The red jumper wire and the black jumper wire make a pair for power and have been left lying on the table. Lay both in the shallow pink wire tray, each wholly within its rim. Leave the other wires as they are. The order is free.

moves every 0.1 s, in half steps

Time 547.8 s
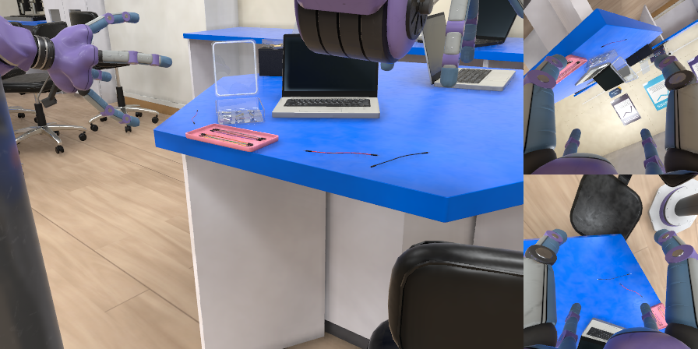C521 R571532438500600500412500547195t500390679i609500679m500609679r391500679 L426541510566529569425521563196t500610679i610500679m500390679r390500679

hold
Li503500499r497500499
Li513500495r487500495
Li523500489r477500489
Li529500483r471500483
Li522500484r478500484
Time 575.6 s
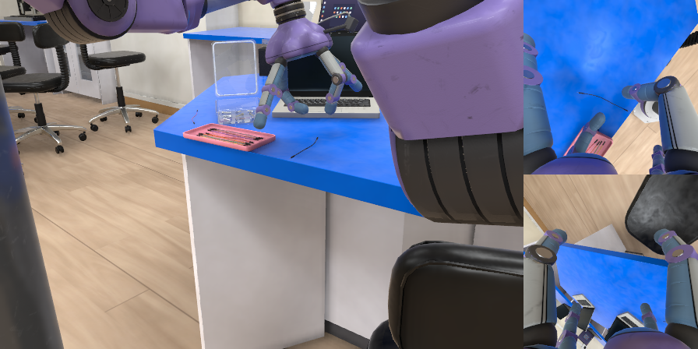C521 R605531412539585536415518550195t500390679i609500679m500609679r391500679 L521562488522596486565474429046t500539670i646500658m500473663r354500658

L494518501503488512500t500489493m500506500
L494518501503488512500t500492496m500506499
L496520500503486512500t500495499m500504500
L496520500503486510500t500496500
L496522500503488510500t500496500
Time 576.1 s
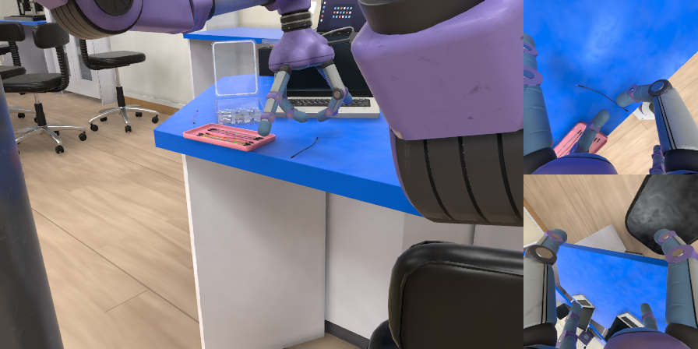C521 R605531412539585536415518550195t500390679i609500679m500609679r391500679 L519567488514598489575483436025t500527663i646500658m500482663r354500658

L496522500503490510500t500494500
L496522500502492508500t500494500
L496520500503494505500t500495500
L497520499502496503500t500499499m500502498
L500514500t500498500m500500499
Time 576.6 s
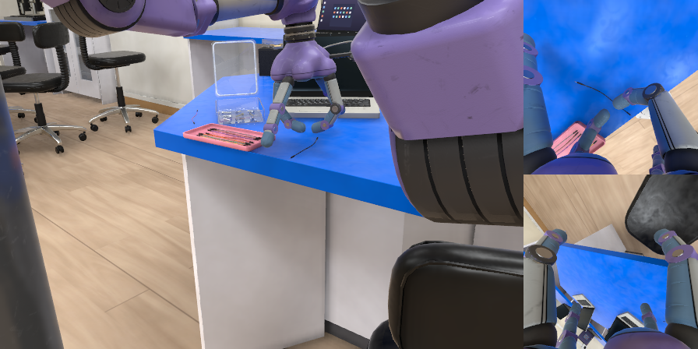C521 R605531412539585536415518550195t500390679i609500679m500609679r391500679 L518573488507599492581489442015t500519663i646500658m500484663r354500658

Lm500499500
hold
hold
hold
L503516501500498504500
L504530502501498506500
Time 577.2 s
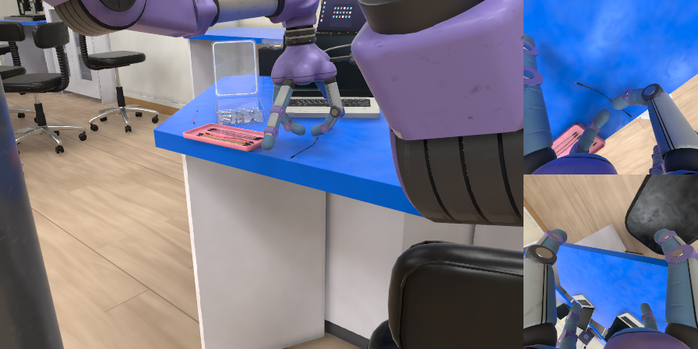C521 R605531412539585536415518550195t500390679i609500679m500609679r391500679 L518575488506600492581490443015t500517663i646500658m500483663r354500658

L504532502501498506500
L501524502
L501520502
L500516500
L500510500
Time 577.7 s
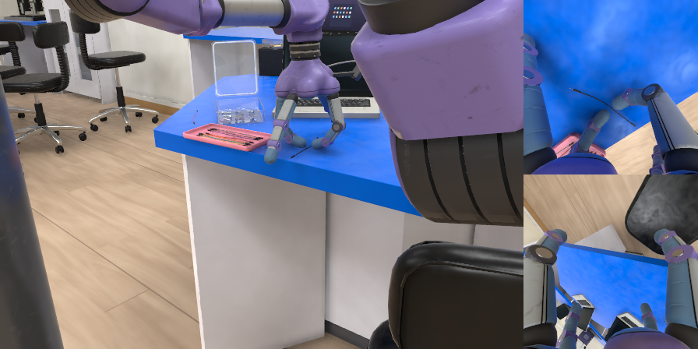C521 R605531412539585536415518550195t500390679i609500679m500609679r391500679 L518581489503600493582493443014t500517663i646500658m499483662r354500658

hold
hold
Lt500495500m501503502
Lm501503501
Lt500495500m501504501
Lt500495500m501504501
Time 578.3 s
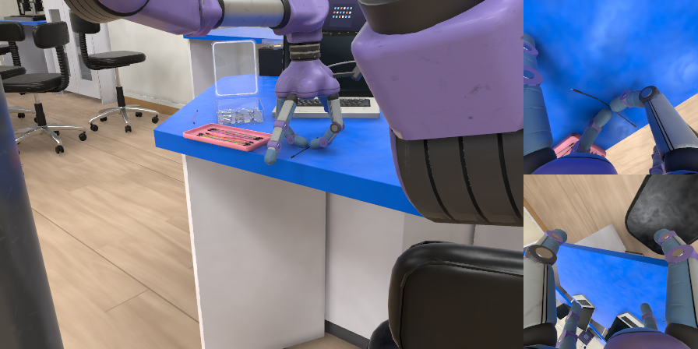C521 R605531412539585536415518550195t500390679i609500679m500609679r391500679 L518581489504600493582493443005t500512663i646500658m500488662r354500658

Lt500495500m500504501
Lt500495500m500504501
Lt500501500m500500501
Lt500494495i497500503m500510493r503500503
Lt500487489i493500506m500519484r506500505
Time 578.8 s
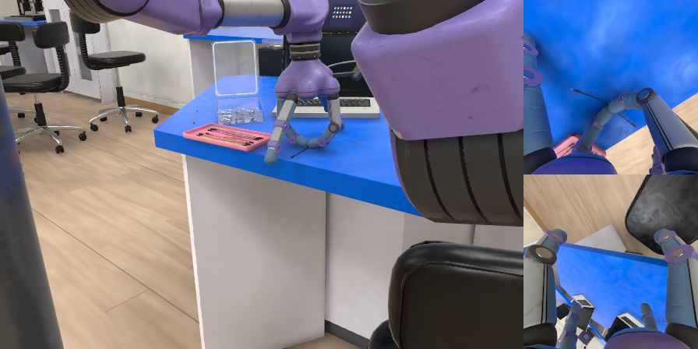C521 R605531412539585536415518550195t500390679i609500679m500609679r391500679 L518581489504600493582493443000t500508663i646500658m500491662r355500658

Lt500483485m500524477r508500506
L499502498t500483485i492500506r508500506
L499496498t500486487i492500506m500523479r508500506
L498488497t500488490m500520483r508500505
L499484498t500491492i492500506m500516486r508500505
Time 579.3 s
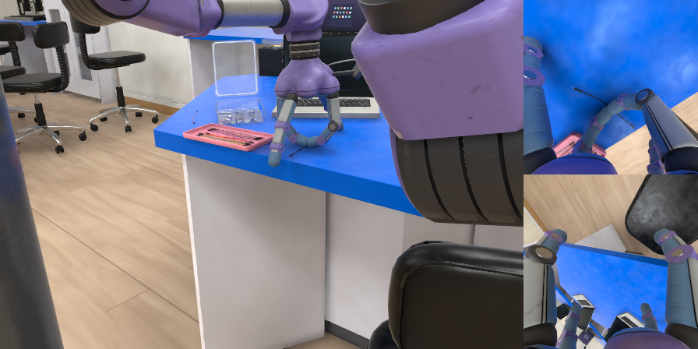C521 R605531412539585536415518550195t500390679i609500679m500609679r391500679 L518580489504600494582493443000t500506662i639500663m500492662r367500667

L500478500t500493494i492500506m500513489r508500505
L501470502t500495496i492500505m500509492r504500503
L500468500t500498498i496500503m500505496r498500499
L499478498t500498499i502500499r494500496
Li505500497r492500495
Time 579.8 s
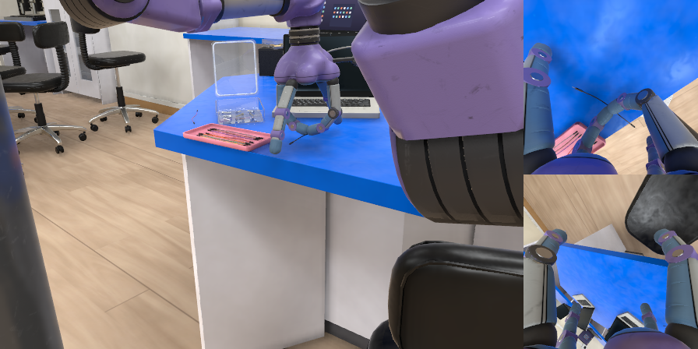C521 R605531412539585536415518550195t500390679i609500679m500609679r391500679 L518573489504600493582493443000t500506662i631500669m500492662r371500670

Li505500496r493500496
Li504500497r495500497
hold
L500494500500502496500i502500498r499500499
L498484501500506488500
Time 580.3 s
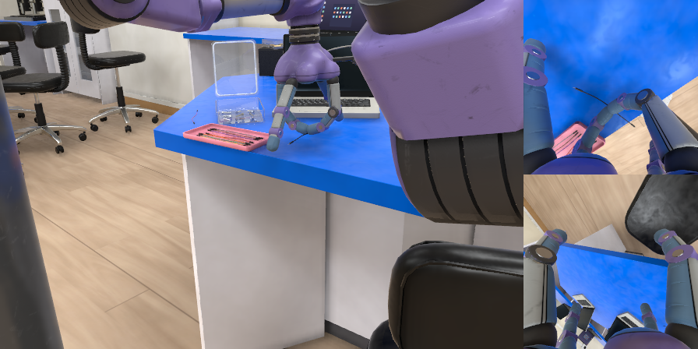C521 R605531412539585536415518550195t500390679i609500679m500609679r391500679 L518573489505600493582492443000t500506662i637500665m500492662r363500665

L494476501501510481500
L491466505501516474500
L485462506502520471500
L482460508504522470500
L479462508506524471500
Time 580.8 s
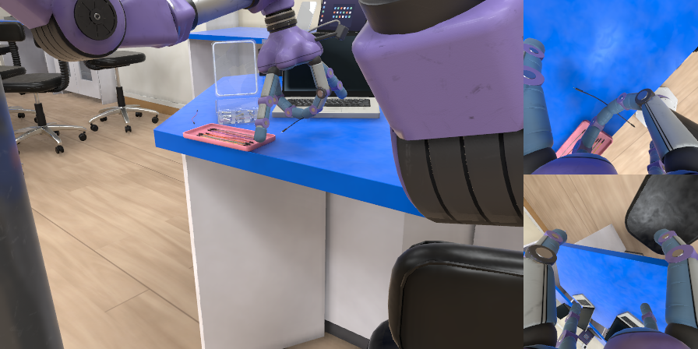C521 R605531412539585536415518550195t500390679i609500679m500609679r391500679 L516564490526596493569476431000t500506662i637500664m500492662r363500665

L478464510507526473500
L475468512508526474500
L473470513511526475500
L469474514515528478500
L467478515516528479500
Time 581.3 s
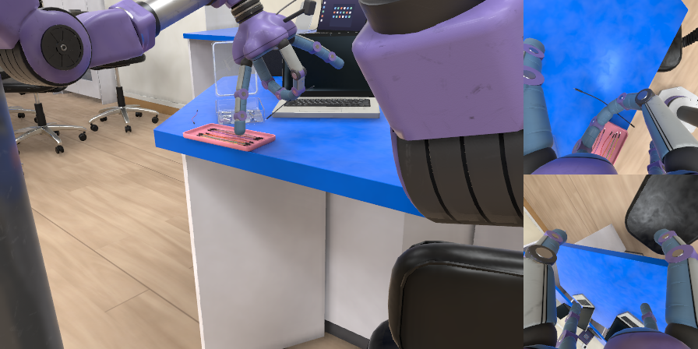C521 R605531412539585536415518550195t500390679i609500679m500609679r391500679 L511556492544589494547471416000t500506662i637500664m500492662r363500665

L468480516517528481500
L468482516519528484500
L466486517521528488500
L464490518523528491500
L463494517522530494500
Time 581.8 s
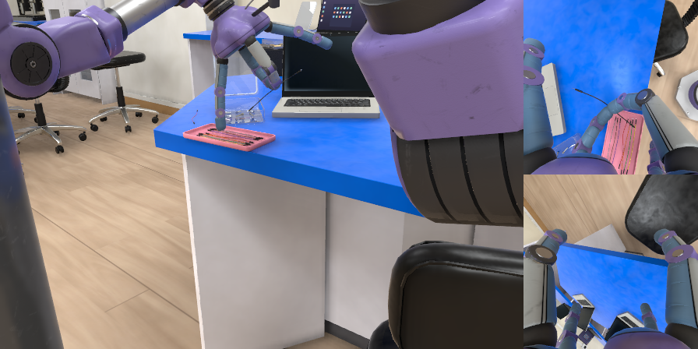C521 R605531412539585536415518550195t500390679i609500679m500609679r391500679 L501551497555583497517485403000t500506662i637500664m500492662r363500665

L463498517523530496500
L464502518523528500500
L464506518524528505500
L466508517523528508500
L466512517522528510500
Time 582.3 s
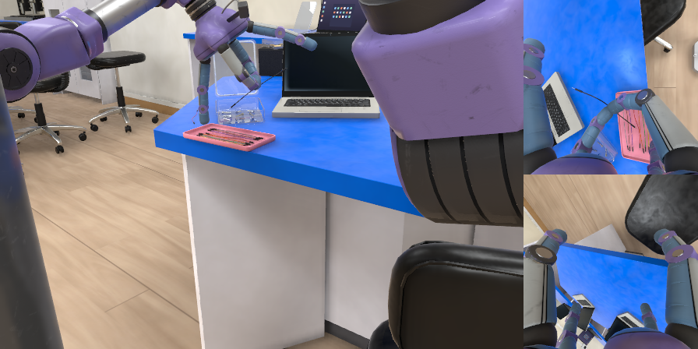C521 R605531412539585536415518550195t500390679i609500679m500609679r391500679 L493551502555584499492504400000t500506662i637500664m500492662r363500665

L470516515520528514500
L471520514518528515500
L471522514516528519500
L473524513515528521500
L478528513512528525500
